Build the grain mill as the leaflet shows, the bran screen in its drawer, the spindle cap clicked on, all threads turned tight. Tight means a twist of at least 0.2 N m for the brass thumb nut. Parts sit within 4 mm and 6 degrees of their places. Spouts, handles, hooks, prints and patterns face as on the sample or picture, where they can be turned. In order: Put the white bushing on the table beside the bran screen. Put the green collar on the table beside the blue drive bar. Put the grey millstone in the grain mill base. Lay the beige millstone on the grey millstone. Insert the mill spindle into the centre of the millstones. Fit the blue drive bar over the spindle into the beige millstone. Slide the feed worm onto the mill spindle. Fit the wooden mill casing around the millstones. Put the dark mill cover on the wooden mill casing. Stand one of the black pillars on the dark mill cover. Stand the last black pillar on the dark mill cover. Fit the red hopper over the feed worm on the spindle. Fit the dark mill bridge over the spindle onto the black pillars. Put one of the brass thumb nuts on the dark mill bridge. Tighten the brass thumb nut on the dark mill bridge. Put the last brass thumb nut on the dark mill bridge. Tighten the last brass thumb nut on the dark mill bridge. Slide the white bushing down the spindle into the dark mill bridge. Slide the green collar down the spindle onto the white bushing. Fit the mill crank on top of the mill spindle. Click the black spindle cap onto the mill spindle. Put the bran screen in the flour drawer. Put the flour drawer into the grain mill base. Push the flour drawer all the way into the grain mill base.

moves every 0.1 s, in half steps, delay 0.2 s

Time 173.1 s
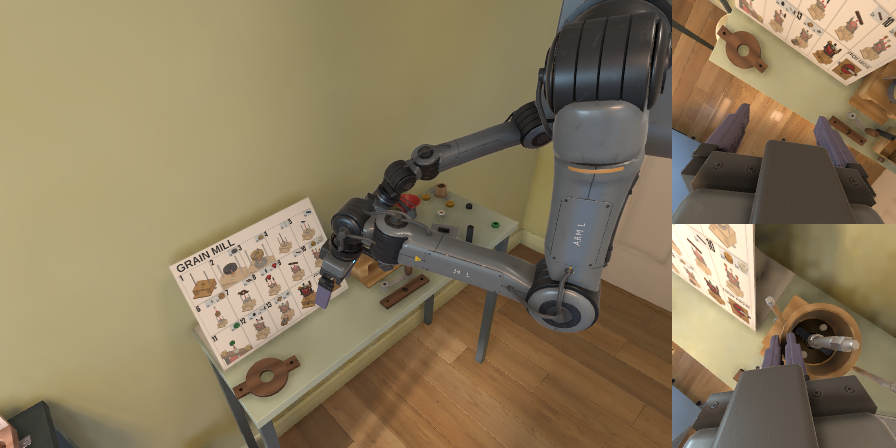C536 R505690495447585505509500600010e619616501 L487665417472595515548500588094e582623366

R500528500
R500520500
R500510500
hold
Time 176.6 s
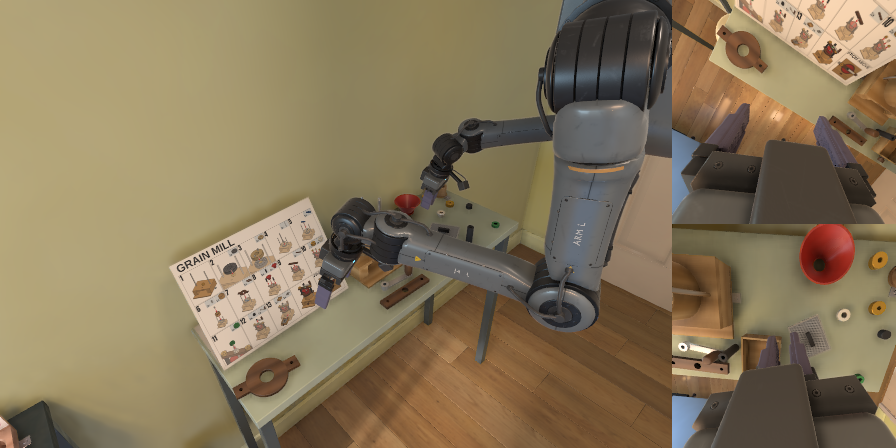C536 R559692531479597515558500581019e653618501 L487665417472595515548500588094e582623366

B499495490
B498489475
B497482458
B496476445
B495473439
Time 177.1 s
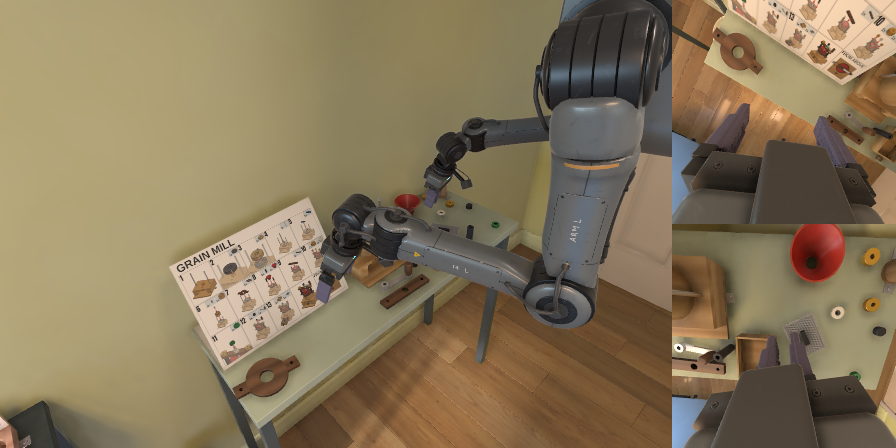C536 R567692536480597516562500578019e662618502 L489665426473595517552500585094e581623372

B494473438
B495475443
B496479454
B497486469
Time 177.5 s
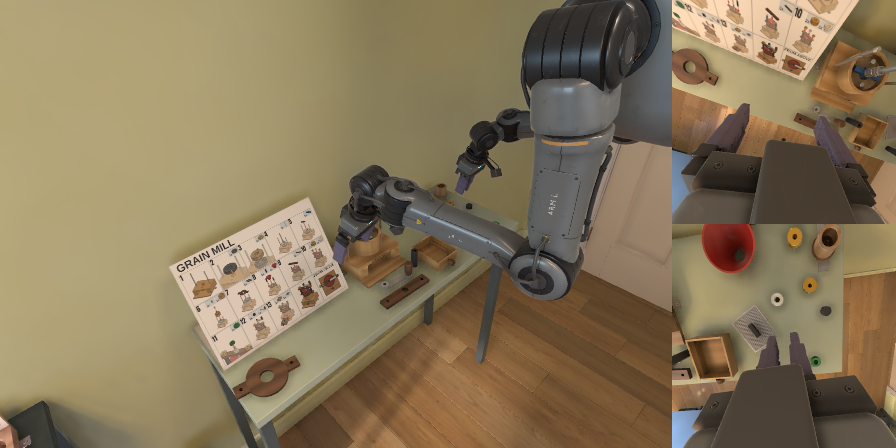C536 R599692552483597519576500565019e686618500 L502665458477595522567500574094e582623387

B499495487
hold
hold
hold
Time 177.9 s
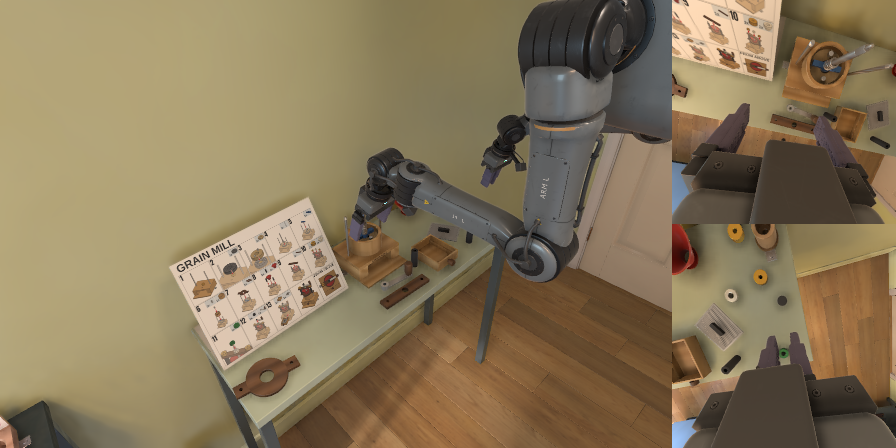C536 R614692556485597521581500559019e693618499 L510665470478595523573500569094e583623392

hold
hold
hold
hold
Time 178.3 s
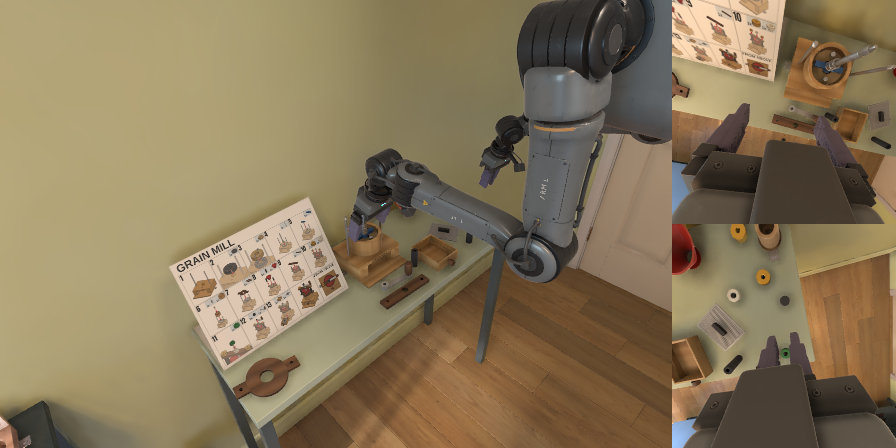C536 R613692556485597521580500559019e692618499 L509665470478595523572500569094e583623392

L495506493497506501460
L489512486496512500460
L480518477493520501460
L474526470490528502463
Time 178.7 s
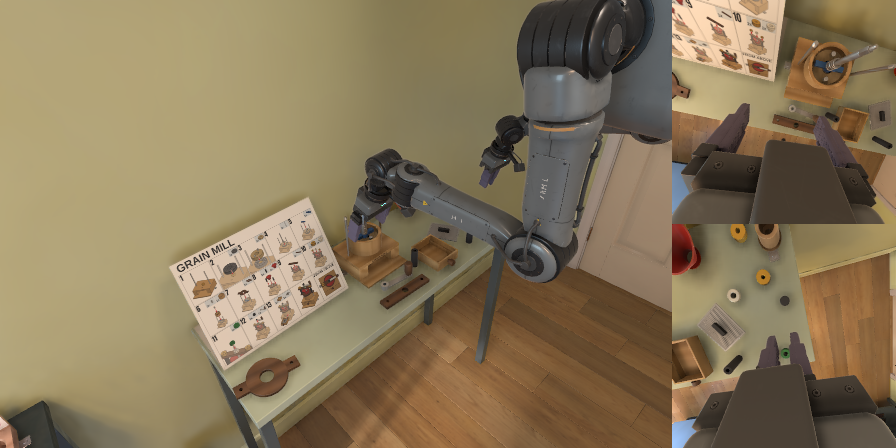C536 R613692556485597521580500559019e693618499 L508666469479595523575501567094e584623393

L468530465488532501500
L467532462488534501500
L468532460488534503500
L466532459488534503500
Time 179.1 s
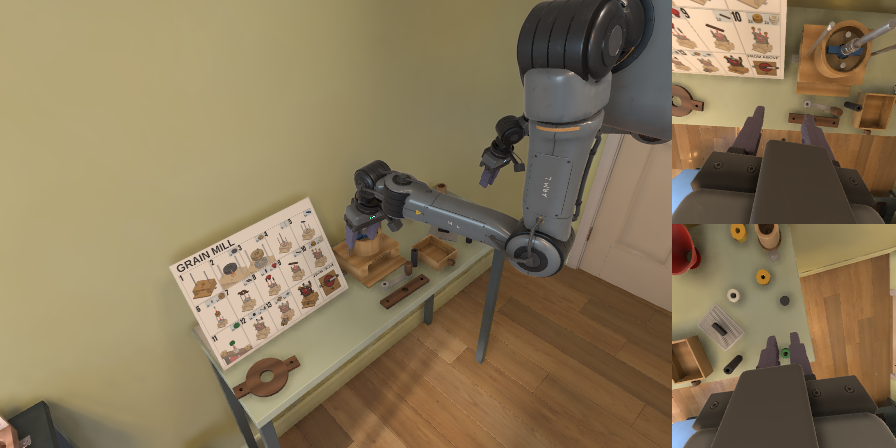C536 R613692556485597521580500559019e693618499 L502672462483597520587506549054e583623397

L464532459488536501500
L465532461488536501500
L467532462486534502500
L466532459486534502500
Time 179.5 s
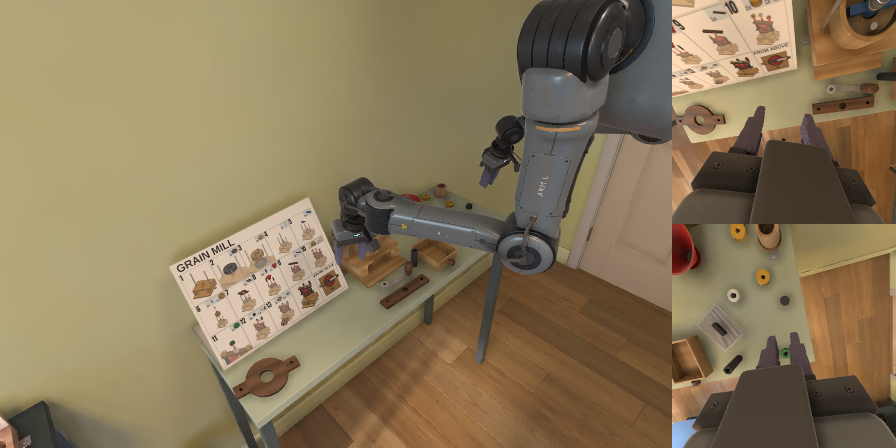C536 R613692556485597521580500559019e693618499 L494679453486598515597510522052e577623398

L464530459488534503500
L466532459488534503500
L466532459488534501500
L465532461488534501500
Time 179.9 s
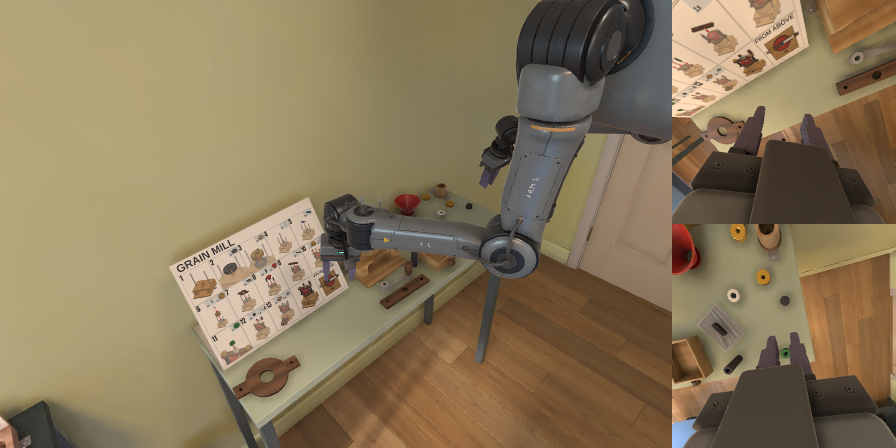C536 R613692556485597521580500559019e693618499 L487686444487599508599513495052e568623393

L465530461488534503500
L466532459488534503500
L464532459488534501500
L464530460488534501500
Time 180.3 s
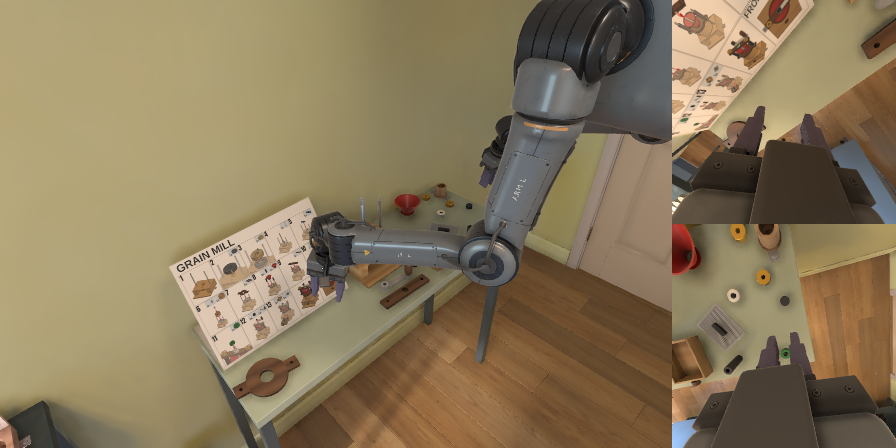C536 R613692556485597521580500559019e693618499 L479694435487599502594513467052e557620387

L465530463488534503500
L465532461488536503500
L465532461488536501500
L464530460488534501500
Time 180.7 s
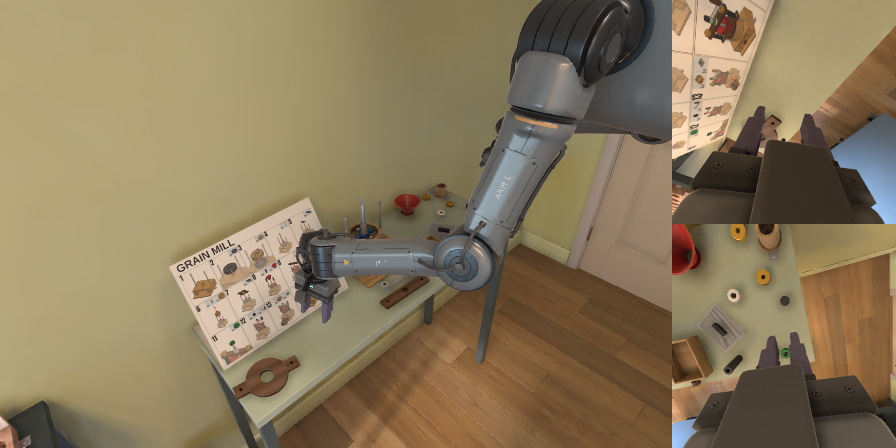C536 R613692556485597521580500559019e693618499 L471701426486599496581509443052e545615382

L464530460488534503500
L467530462488532503500
L473526469490528502500
L479522479493522501500
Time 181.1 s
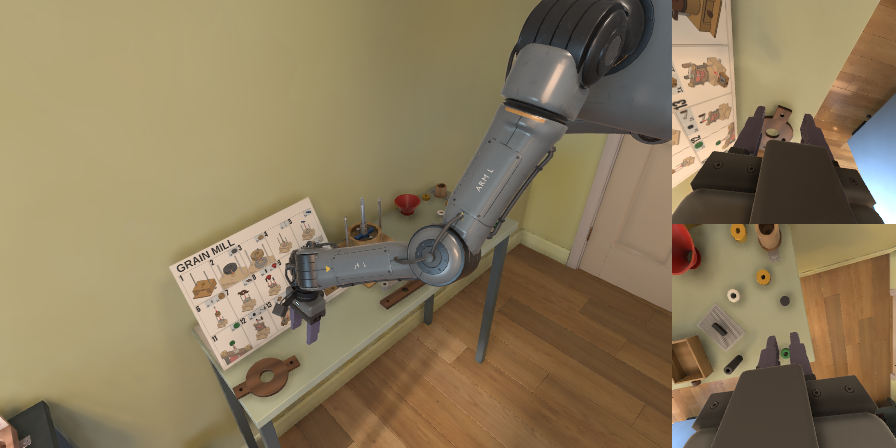C536 R613692556485597521580500559019e693618499 L463708417483598491563504422052e535610380

L488524488496512500500
L494522495
L498514499
hold
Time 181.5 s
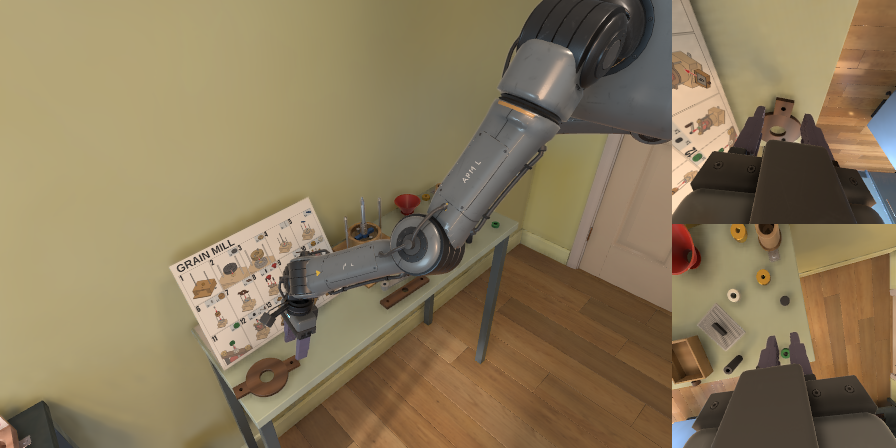C536 R613692556485597521580500559019e693618499 L459714413481598488552500414052e531608383

hold
L500500500
L500502500
L501510498500502500500
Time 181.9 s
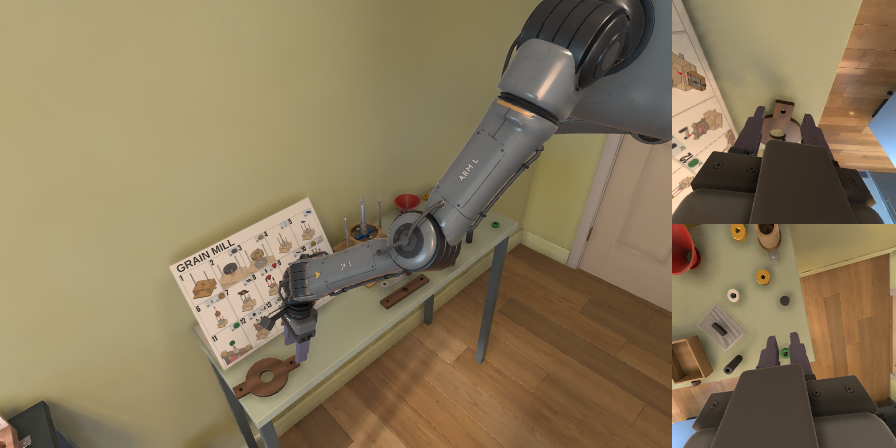C536 R613692556485597521580500559019e693618499 L459715413481598488552500415052e531608384

L499520497
L499528497
L498530499
L500528500
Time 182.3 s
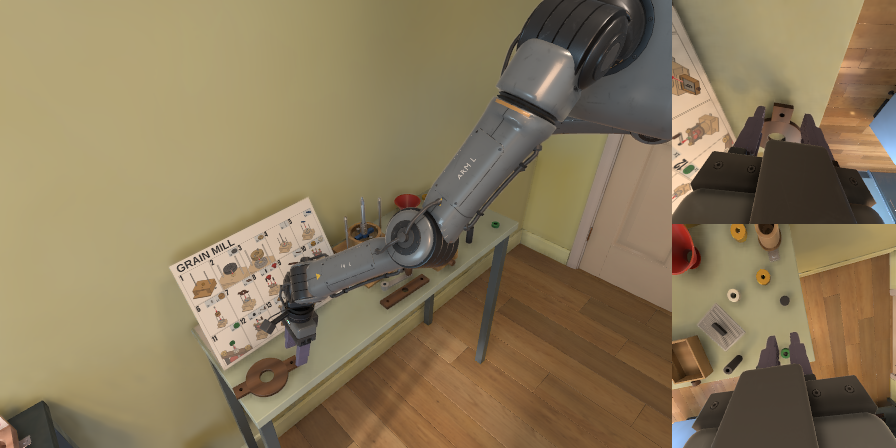C536 R613692556485597521580500559019e693618499 L459719412481598489551500414052e529608387

L500522500
L500512500
hold
hold
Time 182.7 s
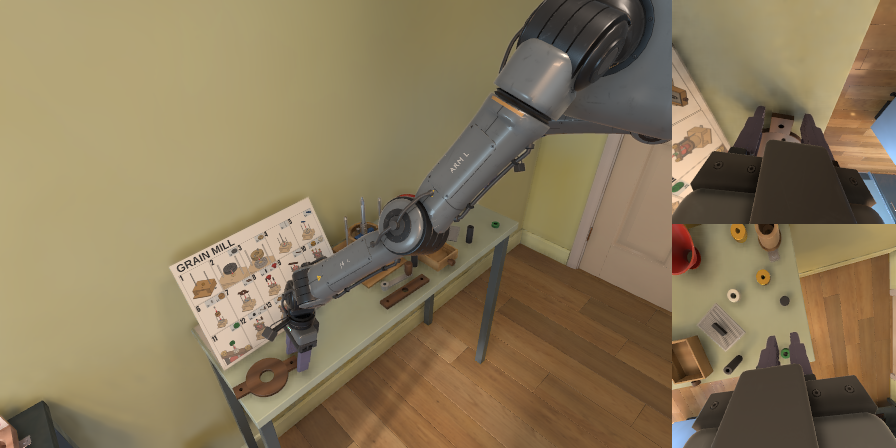C536 R613692556485597521580500559019e693618499 L459724412481598489551500414052e527607394

L500500500500500500468
hold
hold
hold
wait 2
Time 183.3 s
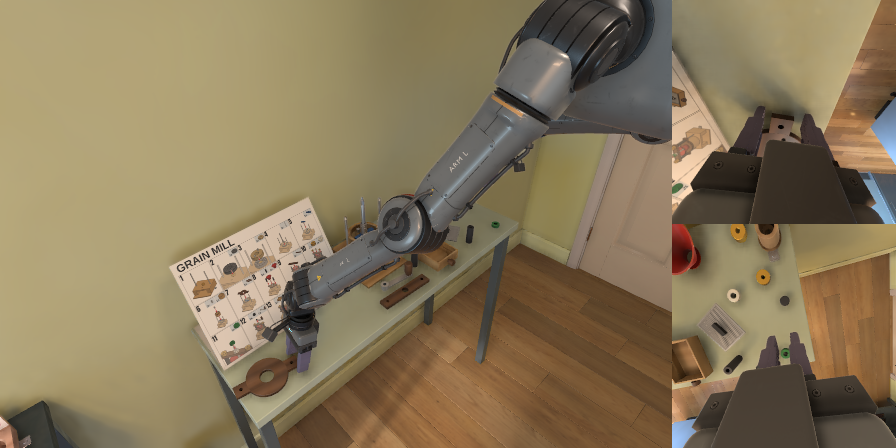C536 R613692556485597521580500559019e693618499 L459724412481598489551500414040e527607394

hold
hold
L499484502
L501466503
L505452507e527512444
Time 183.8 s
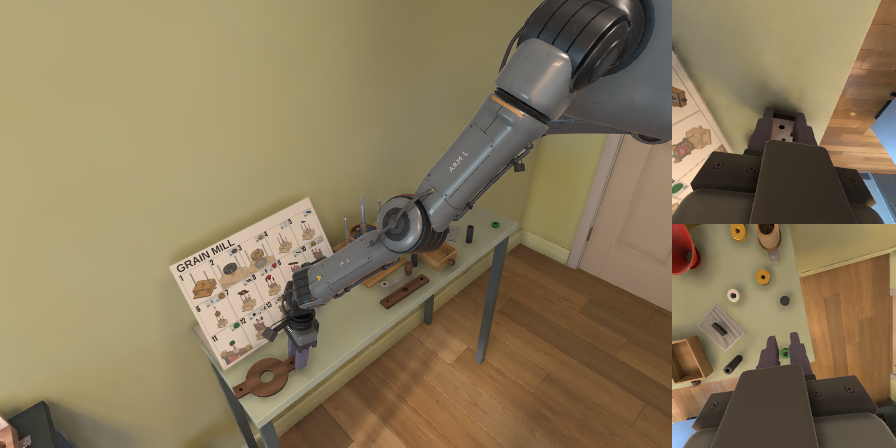C536 R613692556485597521580500559019e693618499 L459723413481598489551500414031e528607392

L516442523500498500500e531512450
L528442547e531512468
L539446567500498500500
L547452578500496500500
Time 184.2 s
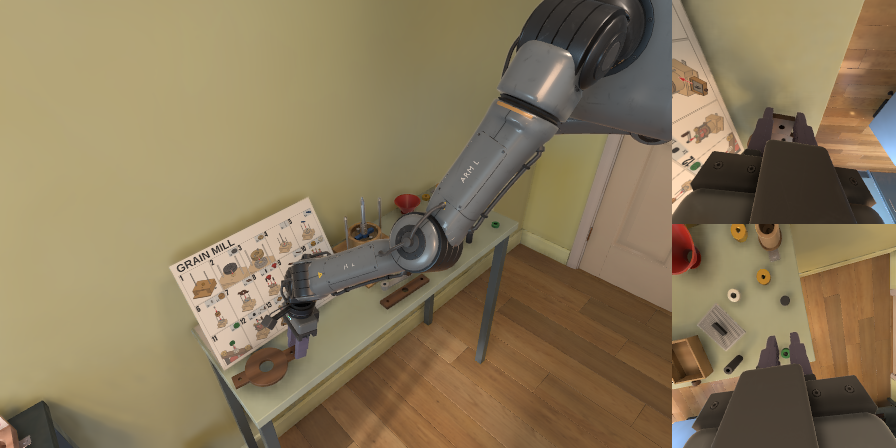C536 R613692556485597521580500559019e692618499 L461712416481597488552500415031e534610382

L549452579500496500500
L548452581
L546452580500496500500
L546452580
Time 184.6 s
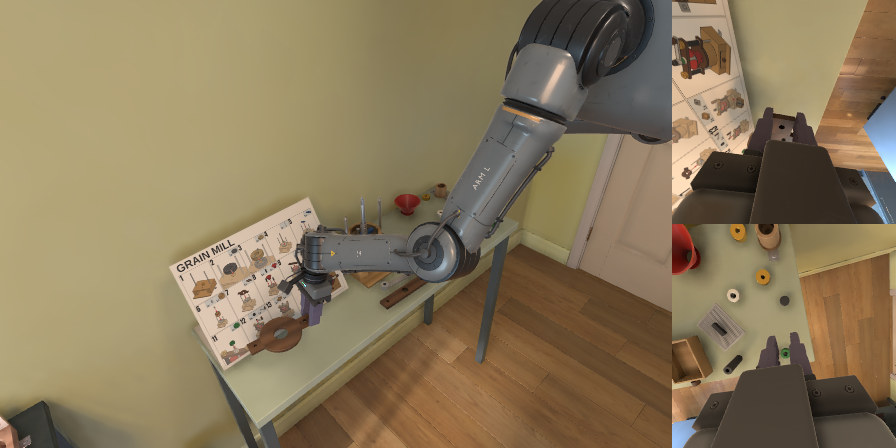C536 R613692556485597521580500559019e692618499 L471700433481597488554500416031e540614384

L546452580500498500500
L548452581500496500500
L548452581
L548452581498498499500
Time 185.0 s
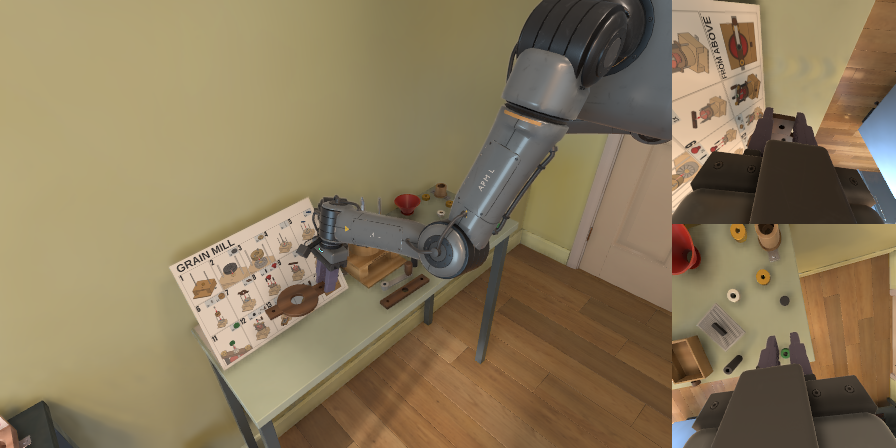C536 R613692556485597521580500559019e693618499 L482689451481597488556501417031e546617393

L546450580498496499500
L547450578
L549452579500498500500
L549452579500496500500
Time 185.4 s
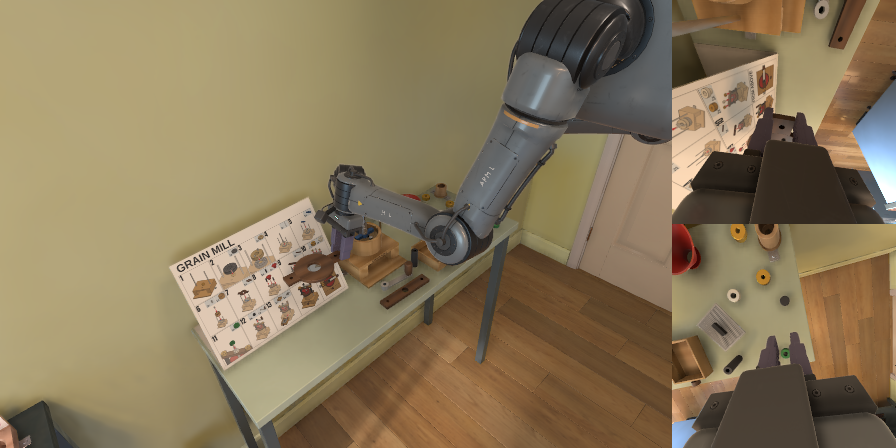C536 R613692556485597521580500559019e693618499 L493678469482597487558500419031e551619405

L546450580
L546450580500498500500
L547452578500496500500
L549452579500496500500
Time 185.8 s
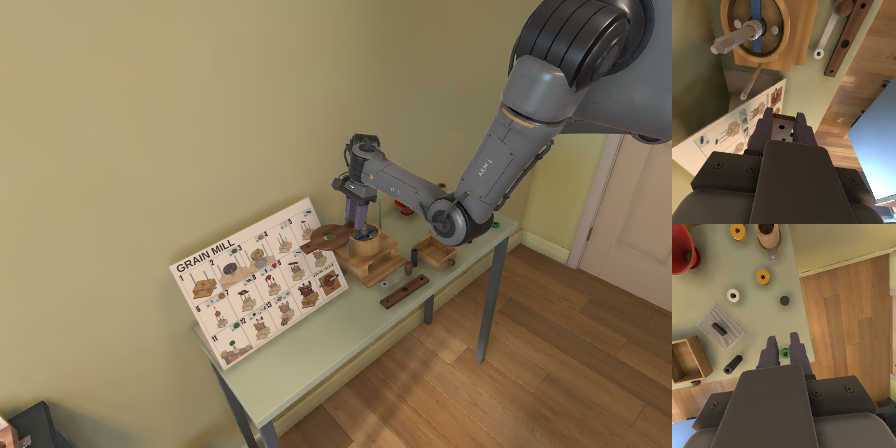C536 R613692556485597521580500559019e693618499 L503667486482597486560500420031e553617418

L546454580
L546458580500498500500
L546470575500496500500
L542500569
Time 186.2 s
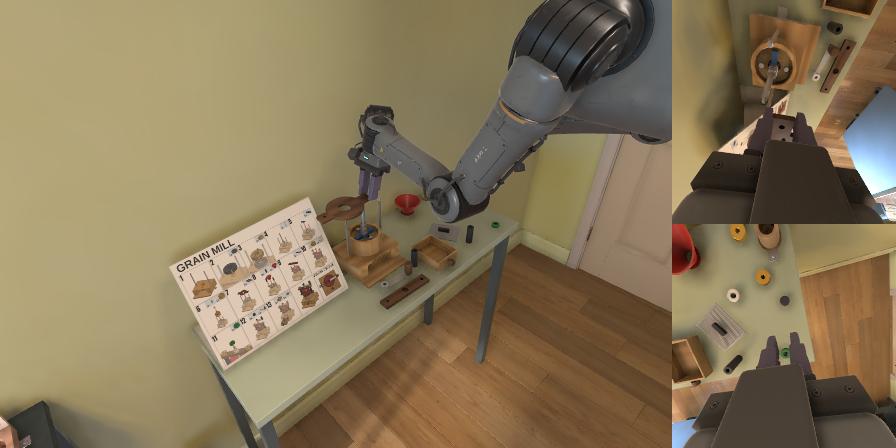C536 R613692556485597521580500559019e693618499 L514657504482597486562500421031e555612432

L536526559500498500500
L523534540
L512530521
L505518507
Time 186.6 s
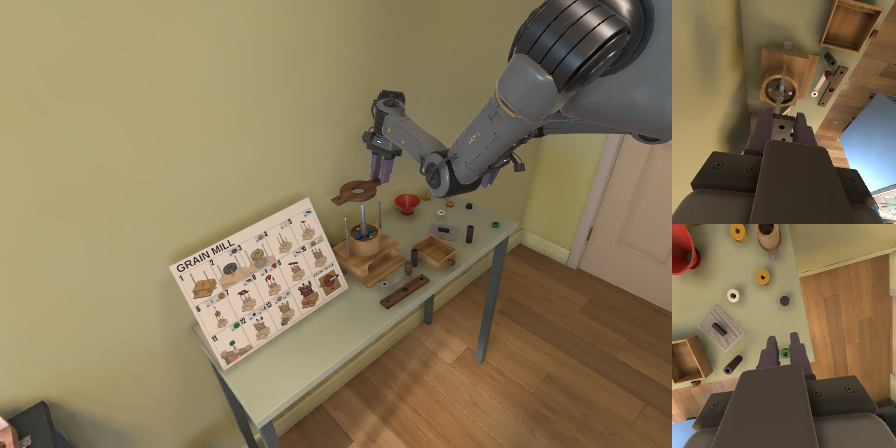C536 R613692556485597521580500559019e693618499 L523658519483597485564499423031e553607441

hold
hold
hold
L498508499500498500500
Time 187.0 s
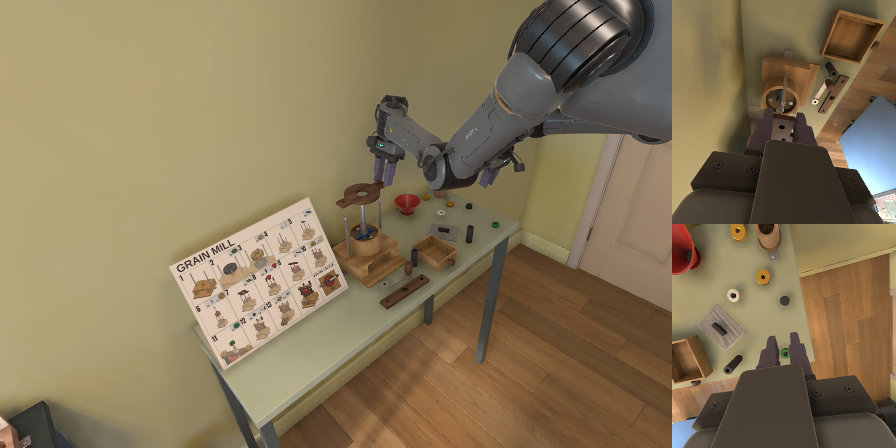C536 R613692556485597521580500559019e693618499 L524662520483597486564500423031e553606442

L496520498
L498532499500498500500
L500538500
L500532500
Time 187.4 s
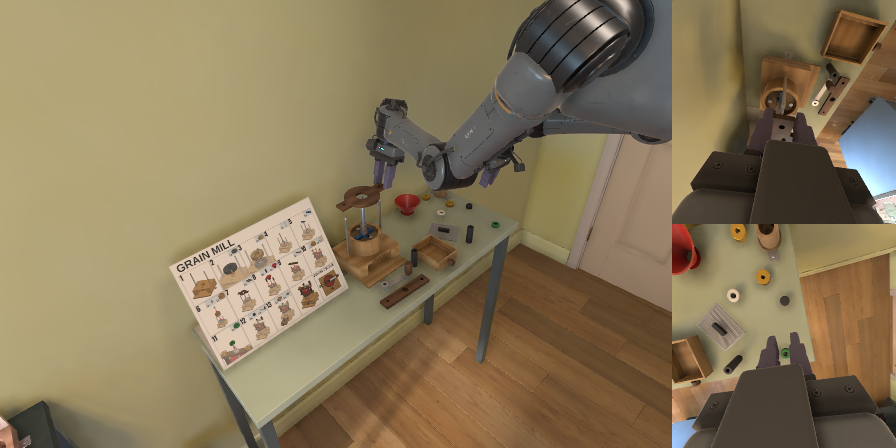C536 R613692556485597521580500559019e692618499 L523666520483597485565500424031e552606442

L497522501
L499512502
hold
hold
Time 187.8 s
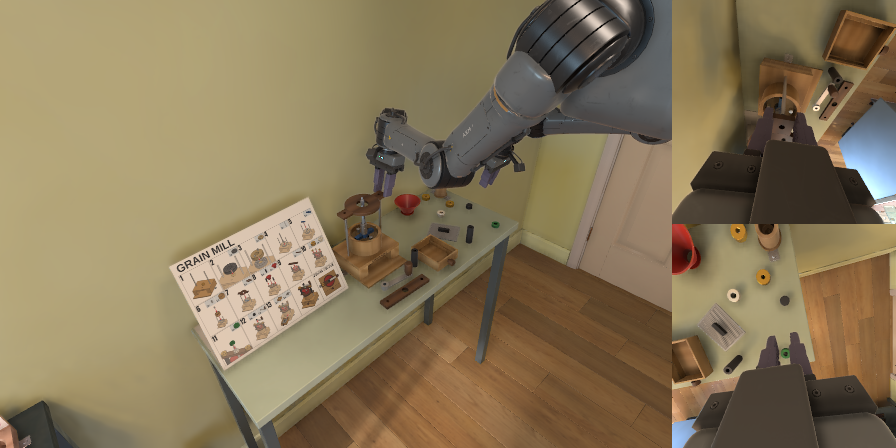C536 R613692556485597521580500559019e693618499 L523671520483597485565500424031e551606442

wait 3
L503502499
L503508499
L500510500
L498510499
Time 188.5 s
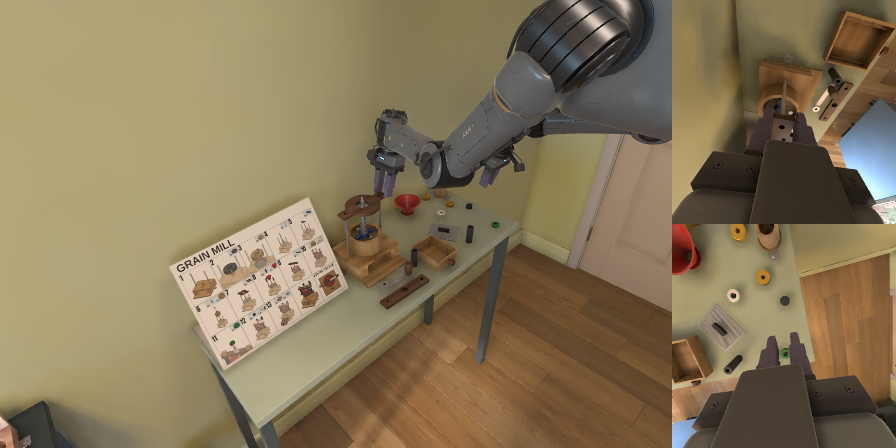C536 R613692556485597521580500559019e692618499 L524672520483597485565500424031e551606442

L498510499
L500512500
L500510500
L500512500
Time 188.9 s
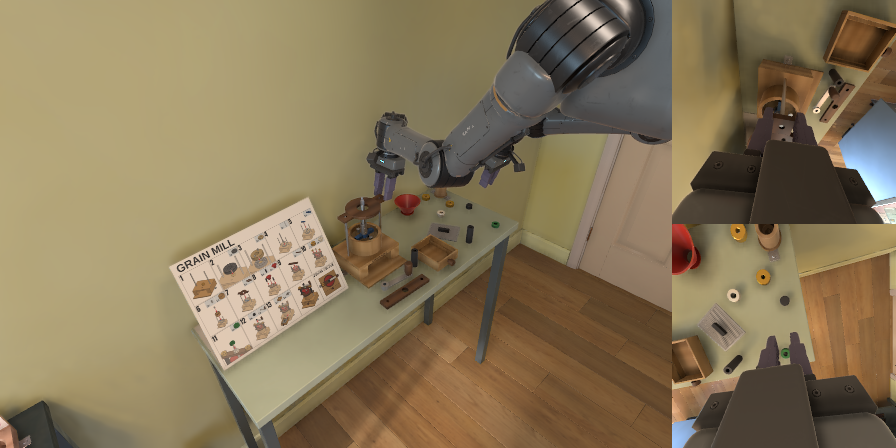C536 R613692556485597521580500559019e693618499 L523674520483597485565500424031e551605442

L500512500
L500508500
hold
hold
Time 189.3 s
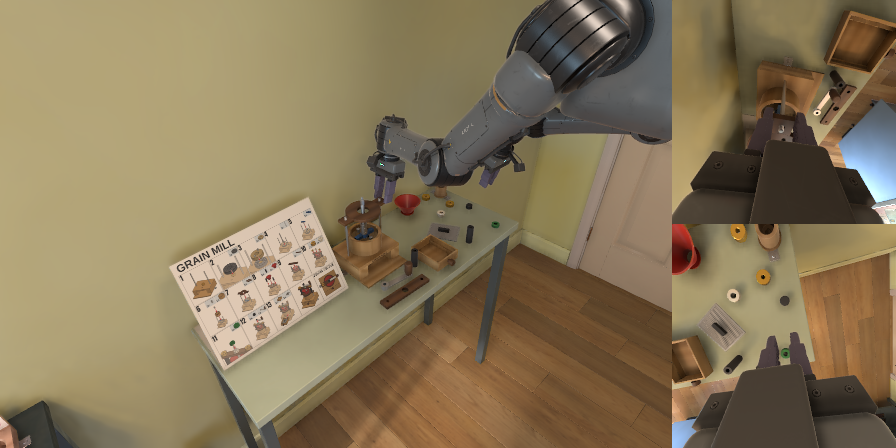C536 R613692556485597521580500559019e692618499 L523677520483597485565500424031e551605443

L500514500
L500530500
L500544500
L502554501
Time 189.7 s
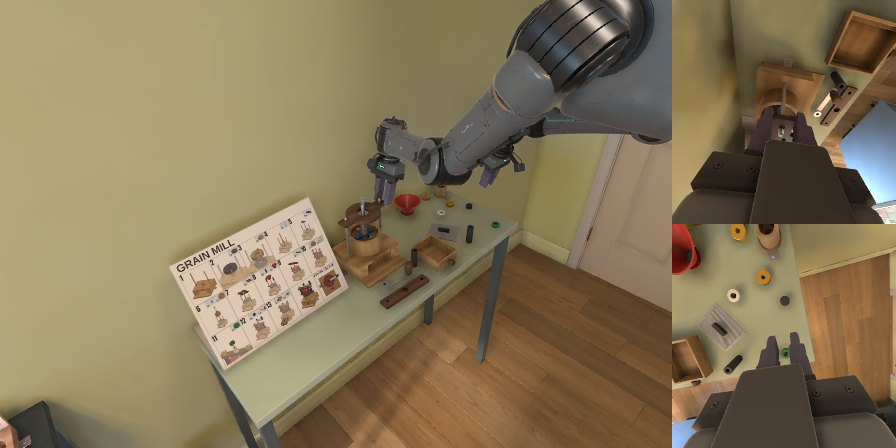C536 R613692556485597521580500559019e692618499 L523680520483597485565500424031e550604444

L502556501
L500550500
L500536500
L500522500
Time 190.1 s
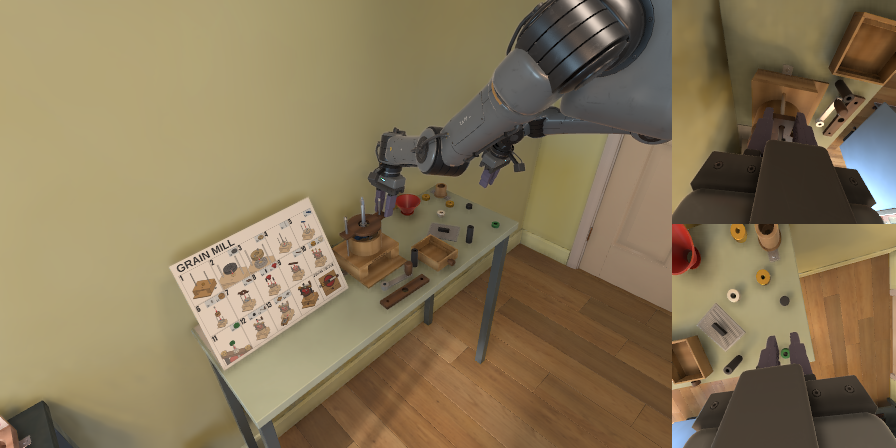C536 R613692556485597521580500559019e693618499 L523692520483597485565500424031e551600449

hold
L500502500
hold
hold
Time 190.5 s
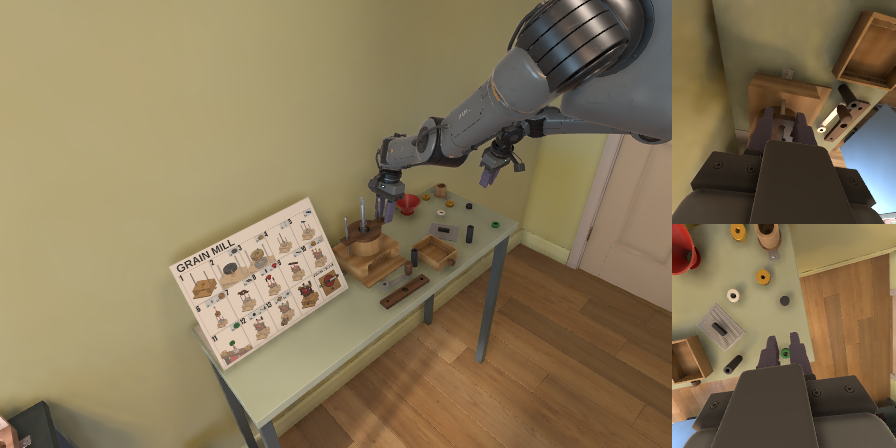C536 R613692556485597521580500559019e693618499 L523695520483597485565500424031e551598452

L500500500500500500515
L500500500
hold
hold
hold
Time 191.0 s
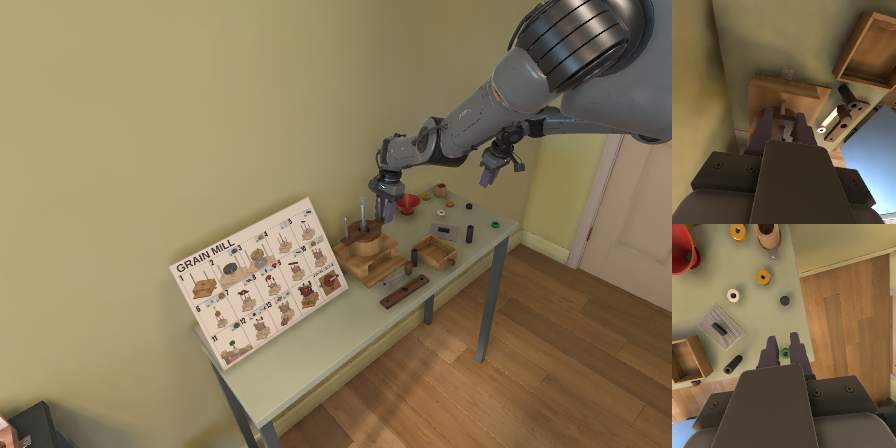C536 R613692556485597521580500559019e692618499 L523695520483597485565500424045e551598452

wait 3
L503484504
L509468504
L522464495503500499500
L539470483504500495494
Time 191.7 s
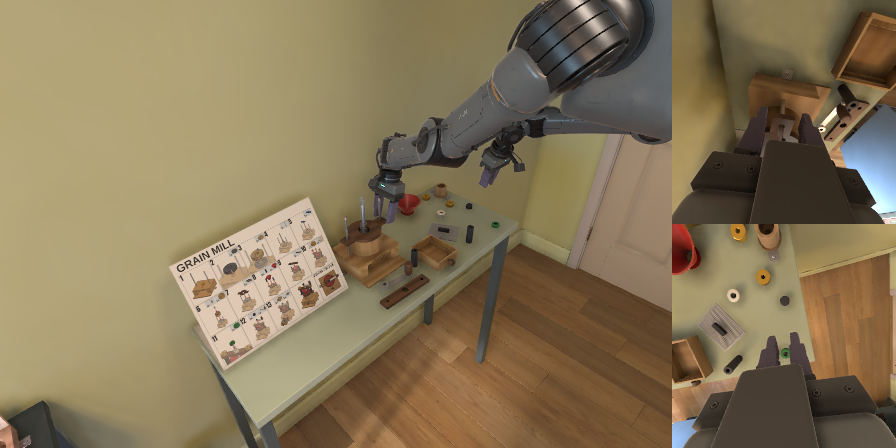C536 R613692556485597521580500559019e692618499 L524693521483597486565500424046e551600449

L555492464506500492500
L563512448507500490500
L552532429509500486500
L534546421511500486500
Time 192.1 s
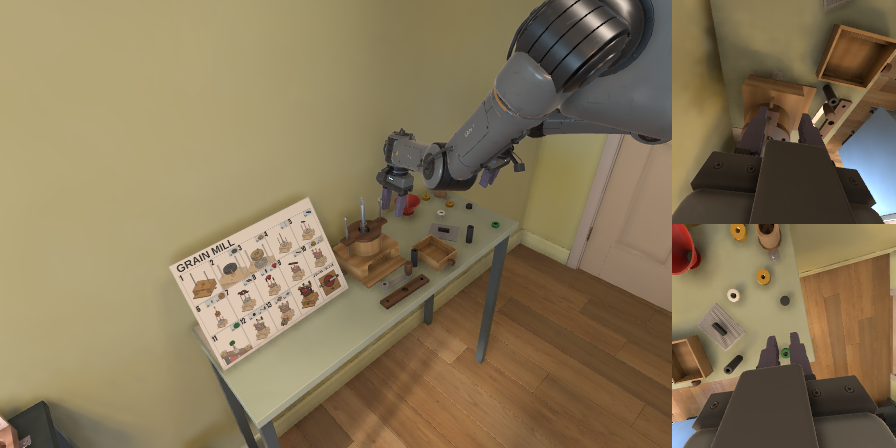C536 R613692556485597521580500559019e692618499 L533688516487599490565501424046e556612434

L530554428511500487500
L536556444511500487500e529524434
L526548468509502491500
L513536486
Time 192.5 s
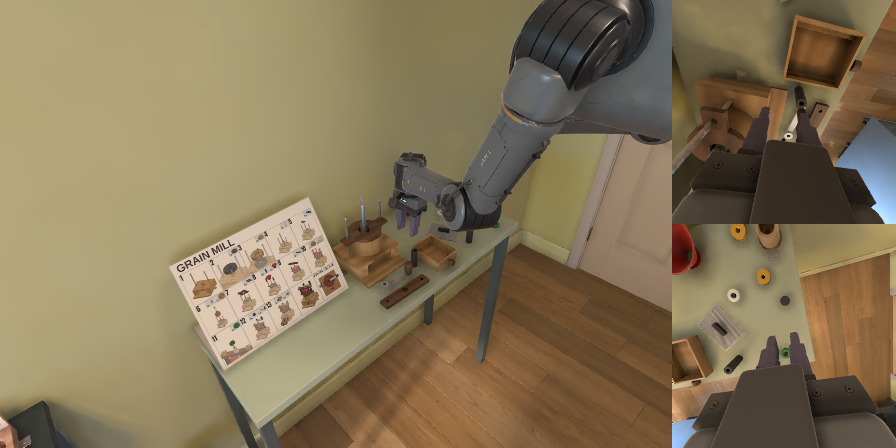C536 R613692556485597521580500559019e692618499 L542699500497600497565500424040e562620416

L502518496
hold
hold
hold
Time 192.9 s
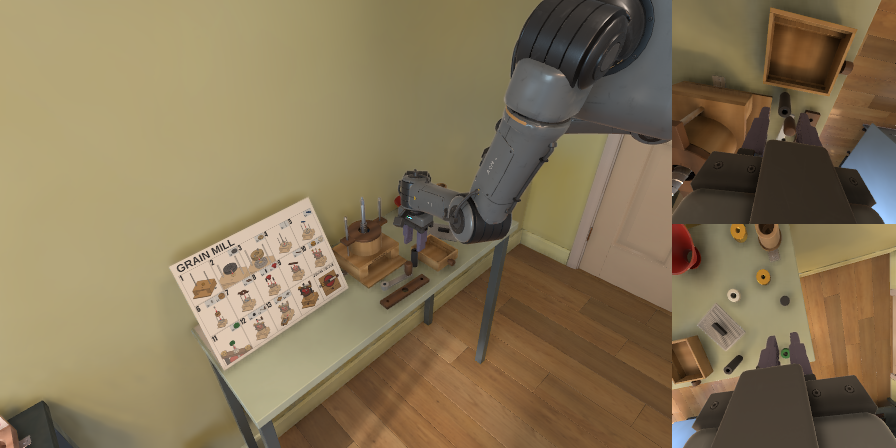C536 R613692556485597521580500559019e692618499 L545705497500600500564501423040e562620414

L500516500
L500530500
L501538498
L500540500
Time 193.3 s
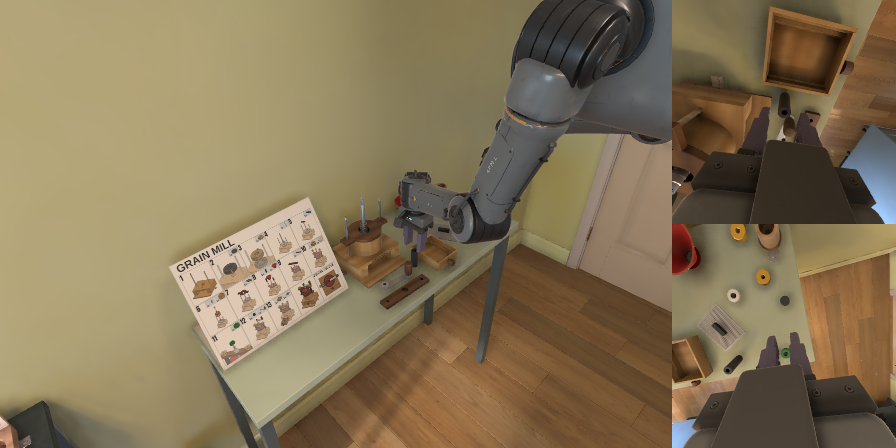C536 R613692556485597521580500559019e693618499 L545707496500600500564500423040e561620415

L500536500
L500530500
L500516500
L500504500
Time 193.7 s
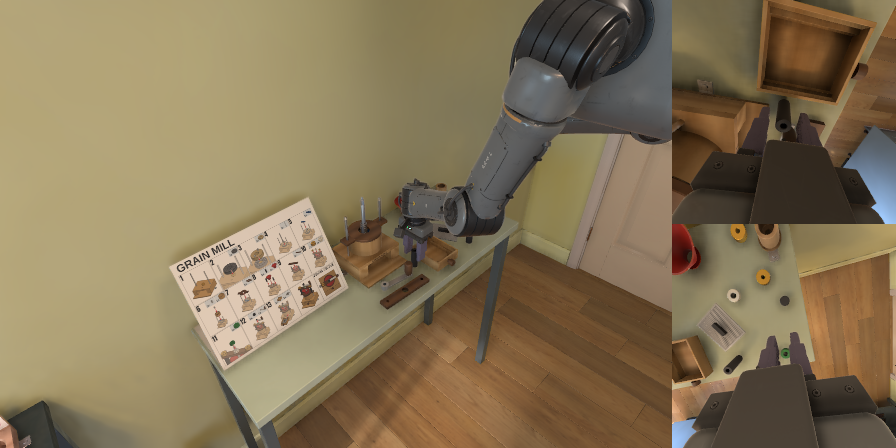C536 R613692556485597521580500559019e693618499 L545716496500600500564500423040e560618419

hold
L500500500500500500469
hold
hold
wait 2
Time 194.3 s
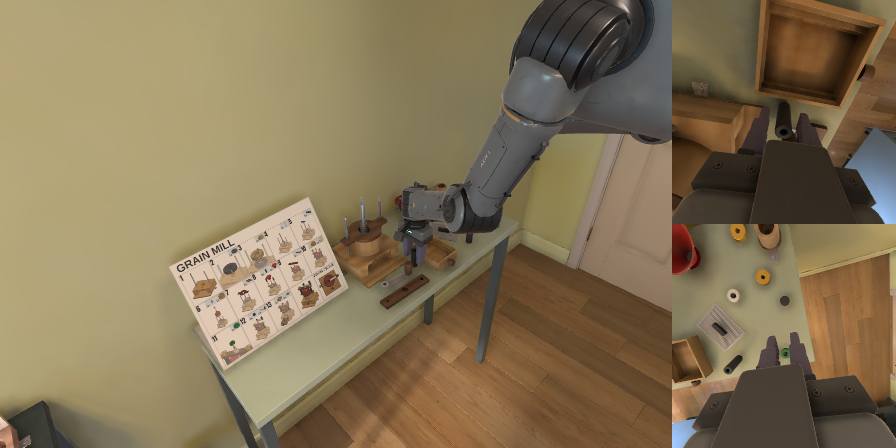C536 R613692556485597521580500559019e693618499 L545717496500600500564500423039e560618419

hold
hold
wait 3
L500484500
L500466500
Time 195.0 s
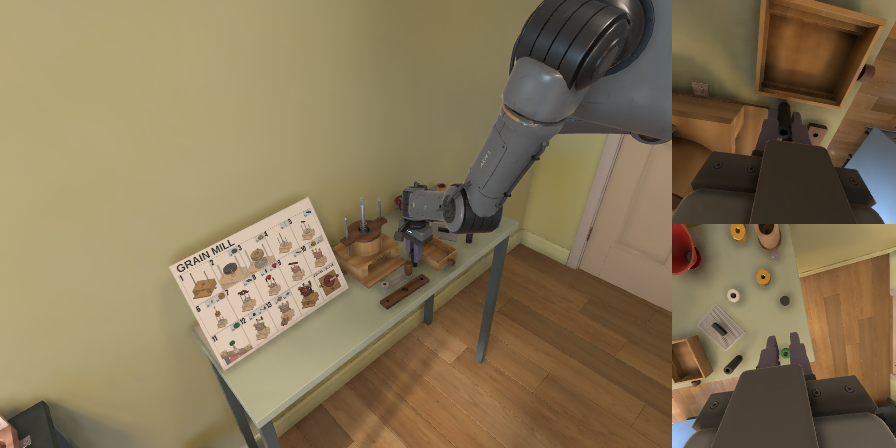C536 R613692556485597521580500559019e693618499 L545717496500600500564500423019e560618419

L494450499499496497500
L482438500499492497500
L464428501500482500500
L446422501499472502500
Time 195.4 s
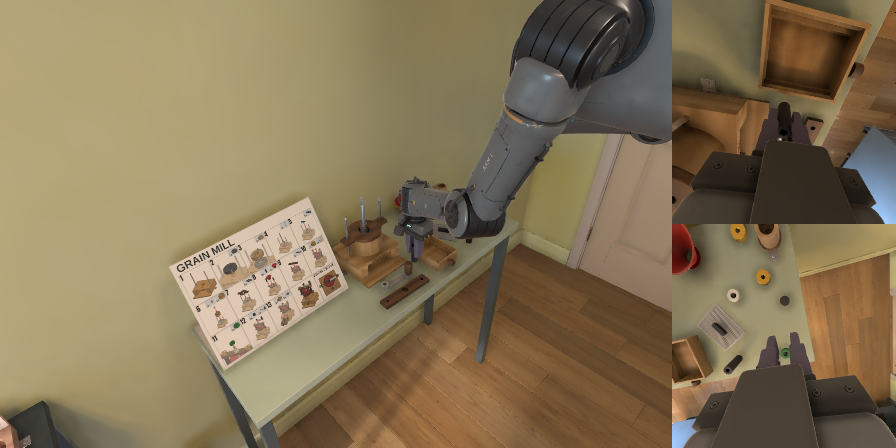C536 R613692556485597521580500559019e692618499 L544708496501600500566500425019e561620415

L438420499500468500500
L436418500500468500500
L436420500498468499500
L435420502498468499500
